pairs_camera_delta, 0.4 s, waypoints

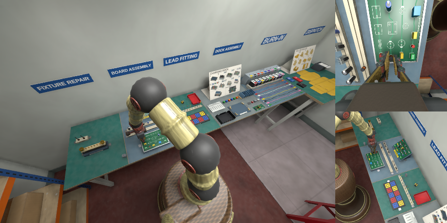R -201 233 945, 0 61 79, 38 73 -56, 12. Base. Camera 1741, 0 -61 -79

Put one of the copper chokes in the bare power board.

position x=+1 y=+1 z=+0 rotation rx=-0.1 ry=+0.0 rz=+0.0 grip=+15 | base forward=+0 left=+0 turn_left=+0.0
